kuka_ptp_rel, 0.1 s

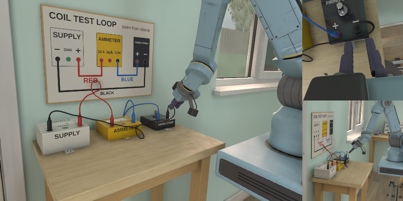R joints -70 32 -45 146 10 -27 39, 432 159 95, 65 -1 -76, 0 -100 1, 21. Torso joints 506. Camera -141 685 264, 79 -58 -19, -59 -81 4

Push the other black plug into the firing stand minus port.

PTP_REL {A1 -0.93, A2 -3.77, A3 -0.94, A4 -1.71, A5 -3.18, A6 9.27, A7 -3.52}
GRIP(50.7)
